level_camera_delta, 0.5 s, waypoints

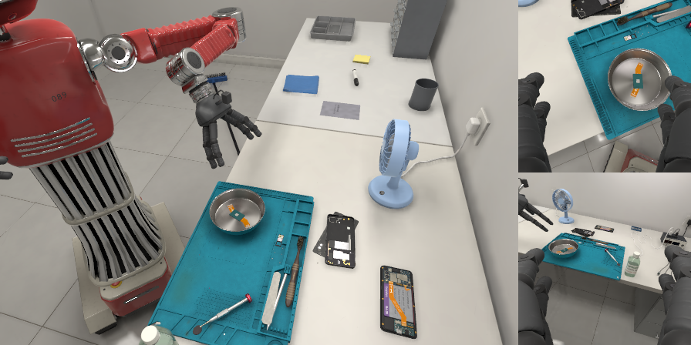R -515 391 376, 97 22 -6, -3 -15 -99, 126, tips 18 -74 147, 18 74 147, -18 74 147, -18 -74 147. L -77 529 650, 49 78 -39, -62 0 -78, 126, tips 18 74 147, 18 -74 147, -18 -74 147, -18 74 147. Camera 701, -2 69 72, 100 3 0

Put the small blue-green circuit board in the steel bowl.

done
